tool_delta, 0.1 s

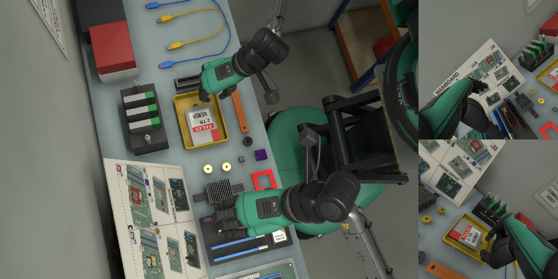R 67 928 355, -1 100 0, -97 -1 -24, 11, tips 16 28 123, 16 65 125, 6 43 73, -10 40 65, -21 40 59. L 121 780 72, 0 100 0, 99 0 14, 96, tips 15 12 123, 21 -106 124, 4 -106 125, -12 -107 122, -28 -104 102. Base. Camera 1026, 6 96 26, 100 -6 0

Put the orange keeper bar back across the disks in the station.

R501452529501500500506t499495501i499505501m500500501r500500500l500499501 L500500500500500500500 B500500500
